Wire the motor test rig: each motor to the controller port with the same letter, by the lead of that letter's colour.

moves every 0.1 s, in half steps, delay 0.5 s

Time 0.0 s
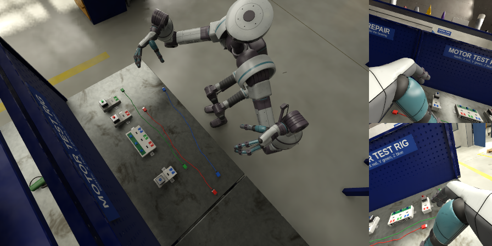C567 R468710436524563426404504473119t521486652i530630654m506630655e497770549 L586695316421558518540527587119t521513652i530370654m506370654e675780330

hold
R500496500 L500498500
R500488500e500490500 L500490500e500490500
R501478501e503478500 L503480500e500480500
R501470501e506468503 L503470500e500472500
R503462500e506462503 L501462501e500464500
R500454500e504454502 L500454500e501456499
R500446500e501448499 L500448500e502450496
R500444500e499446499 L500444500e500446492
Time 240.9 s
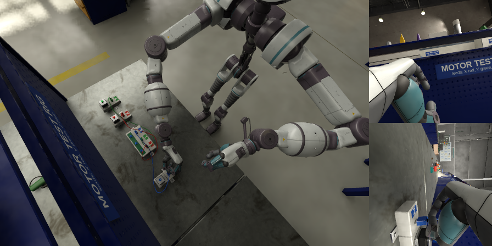C567 R501756279468558425586484451000t524552633i528567637m509556579e479685435 L537675283425565487546565560018t524468633i525415635m509445593e704666313

R500520497
R500522497
R500524497
R498524499
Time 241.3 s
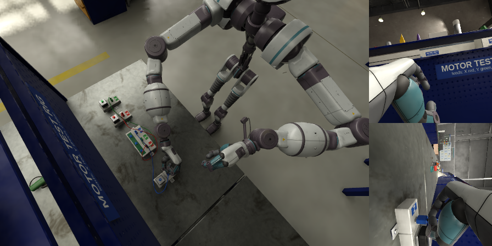C567 R499756278468558425586484451000t524552633i528567637m509556579e479686434 L536675283425565487546565560018t524469633i525415635m509445593e704666312

R498524499
hold
R494516498
hold
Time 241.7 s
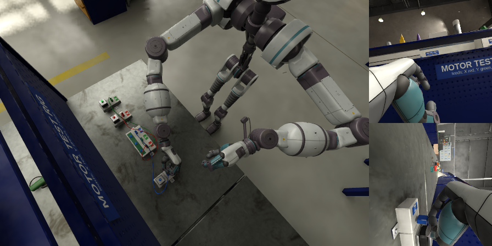C567 R499756278468558425586484451000t523552633i528567637m509556579e479687434 L536675284425565487546565560018t524469633i525415635m509445593e704666312

hold
R497508497
R498502499
R500498500500500500500
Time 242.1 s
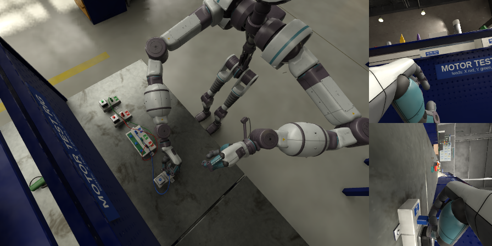C567 R499757278468558425586484451000t523553633i528567636m509556579e480688434 L537675283425565487546565560018t524469633i525415635m509445593e704666312

R502496501
R503496500t504516490i503482488
Rt504515491i503483489
Rt503513492i502485490
Rt503509495i502489493m500500499
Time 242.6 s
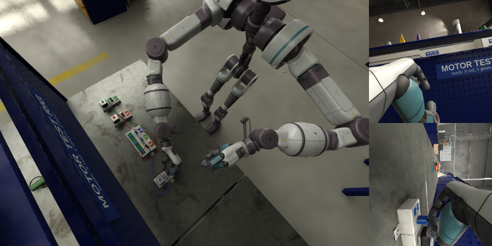C567 R499757278468558425586484451000t523553633i528567636m509556579e479687434 L536675283425565487546565560018t524469633i525415635m509445593e704666312

Rt502508496i501490494
R502502501t501502498i498497496m500499503
Rt500490500i495510498m500498509
Rt501480502i498518499m500500510
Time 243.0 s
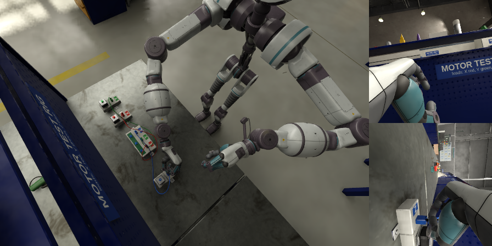C567 R499756278468558425586484451000t523552633i528566637m509556579e479686434 L536674283425565487546565560018t524468633i525415635m509445593e704666312

Rt501481503i497518501m500500511
hold
Rt500496499
hold
